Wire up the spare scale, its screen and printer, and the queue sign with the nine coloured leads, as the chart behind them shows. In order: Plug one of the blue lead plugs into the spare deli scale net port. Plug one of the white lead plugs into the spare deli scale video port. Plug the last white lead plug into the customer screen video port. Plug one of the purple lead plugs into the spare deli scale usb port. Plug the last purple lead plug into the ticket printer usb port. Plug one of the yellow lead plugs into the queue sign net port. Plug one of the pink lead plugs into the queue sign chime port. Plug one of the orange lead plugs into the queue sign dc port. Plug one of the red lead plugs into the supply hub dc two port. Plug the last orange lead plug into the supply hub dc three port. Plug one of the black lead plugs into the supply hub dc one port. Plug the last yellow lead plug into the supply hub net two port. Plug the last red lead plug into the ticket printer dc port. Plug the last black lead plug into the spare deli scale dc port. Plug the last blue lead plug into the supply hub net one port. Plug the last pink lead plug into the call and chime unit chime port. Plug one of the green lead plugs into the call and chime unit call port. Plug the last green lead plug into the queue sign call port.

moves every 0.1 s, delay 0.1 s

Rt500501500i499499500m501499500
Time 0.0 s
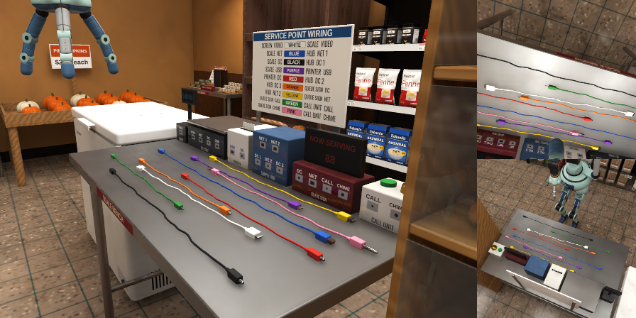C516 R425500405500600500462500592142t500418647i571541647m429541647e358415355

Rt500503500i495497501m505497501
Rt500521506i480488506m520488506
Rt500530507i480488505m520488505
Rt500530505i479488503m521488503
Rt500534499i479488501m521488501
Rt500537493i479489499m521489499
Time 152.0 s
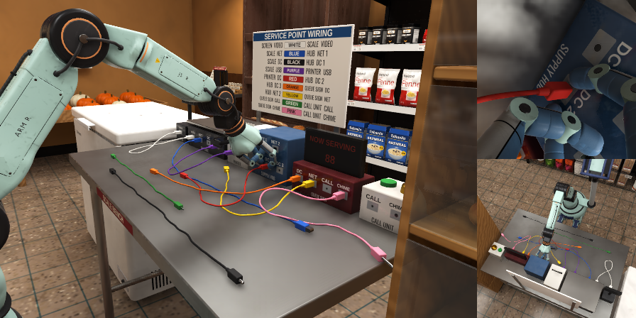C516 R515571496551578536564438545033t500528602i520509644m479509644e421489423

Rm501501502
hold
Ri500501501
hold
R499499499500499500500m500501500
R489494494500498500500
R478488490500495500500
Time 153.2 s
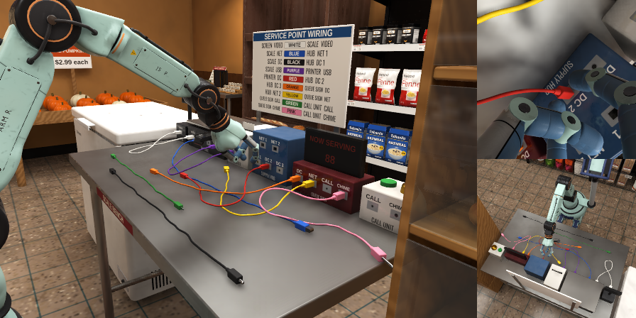C516 R500566492542578546552438558031t500528603i518511647m482511647e411482415

R471495505500481501500
R471495507500480501500
R471494507499480501500
R472495507499481501500
R471495508500481500500
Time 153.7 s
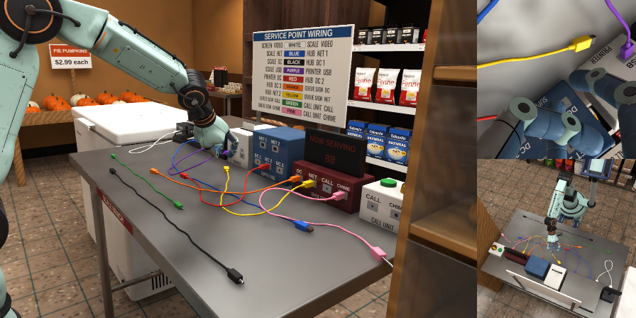C516 R483563494522579557528439574032t500528602i518511647m482511647e406479411

R471495508500481500500
R471496508499481501500
R472498508499481501500
R472500508500481501500
R472502508500482501500
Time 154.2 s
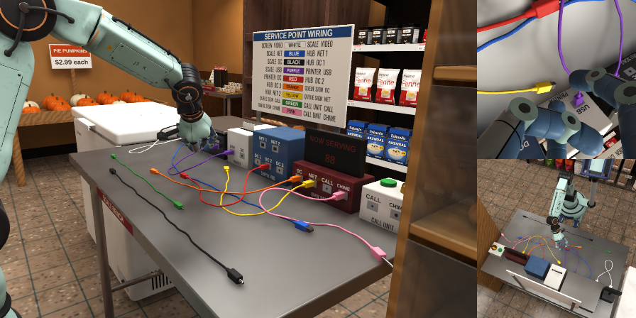C516 R466561499501580560500440580032t500528602i518511647m482511647e404478410

R471504508499481500500
R471505508499481500500
R471505508500481501500
R472505508500481500500
R472505509500482500500
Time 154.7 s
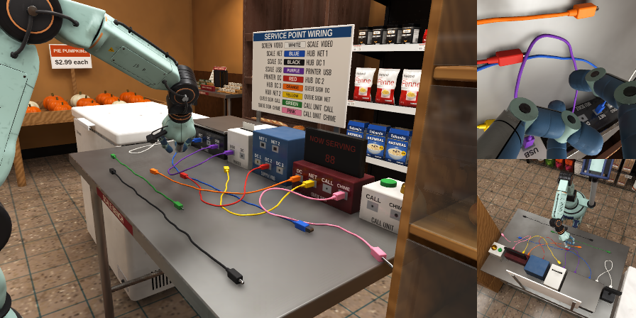C516 R449563503480580556472440575031t500528603i518511647m482511647e405479412

R472506509499481500500
R474508508499481500500
R483515505500482501500
R493521502500484501500
R499515501500491500500
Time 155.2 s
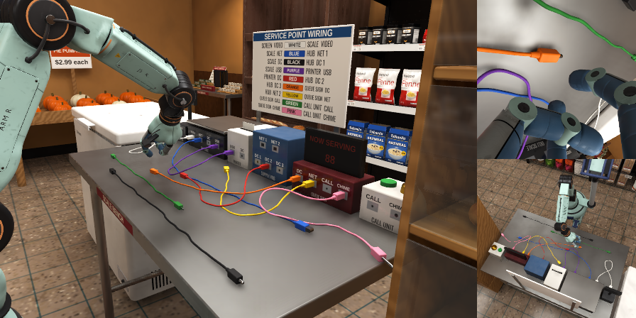C516 R435568506462581545447441561031t500528602i518511647m482511647e409482418

R500504500500497500500
hold
hold
R499510502500499500500
R497518503
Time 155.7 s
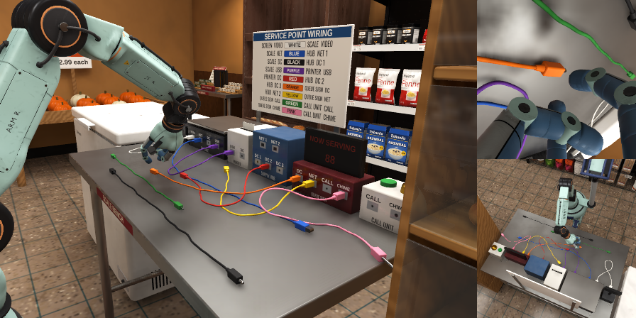C516 R435572506458581541442441557032t500529602i518511647m482511647e412484421

R497520503500499500500
R499517501
R500510500
R500503500
hold
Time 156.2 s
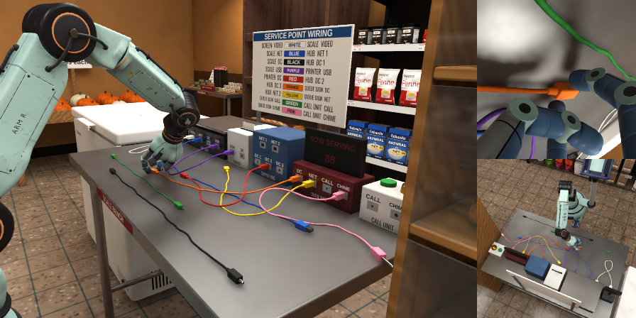C516 R434580507457581541442441556031t500528602i518511647m482511647e414486424

R500500500
Ri492495500m508495500
Ri483490491m517490491
Ri483490490m517490490
Ri483490489m517491489
Ri482494489m518494489
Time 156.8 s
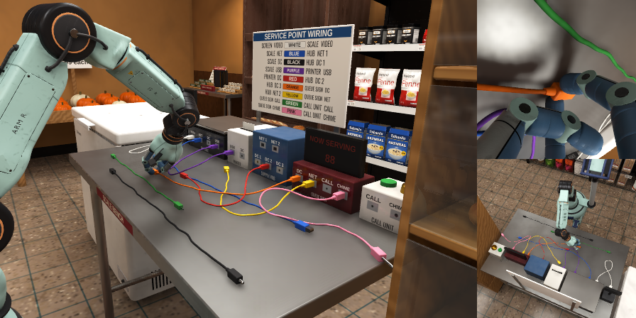C516 R434580507457581541442441556019t500528603i512503644m488503643e414486424

Ri480497489m520497489
Rt500500499
Rm519498489
Ri481497489
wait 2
R504489498500501500500
R509477495500503500500
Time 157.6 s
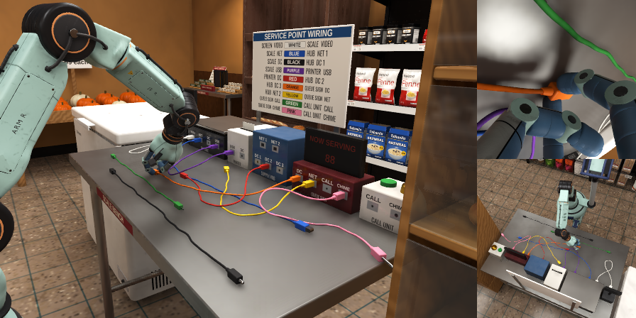C516 R434580507457581541442441556019t500528602i512502643m489502643e414486424

R515472492500509500500
R520474490500515500500
R524479488500518500500
R526484486500518500500
R527489484500517500500
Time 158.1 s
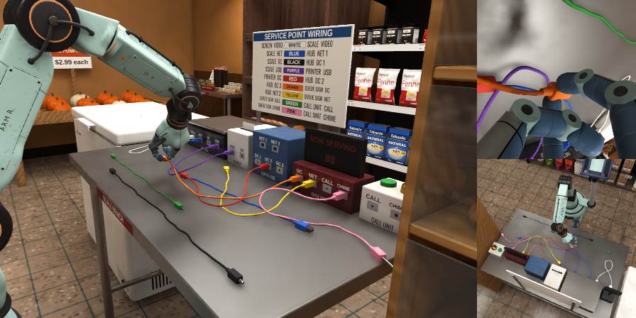C516 R443568503466581549454441566019t500528602i512502643m489502643e409481416

R529493482500517499500
R529495481500518500500
R529495482499518500500
R529495482499518499500
R529495481500518499500
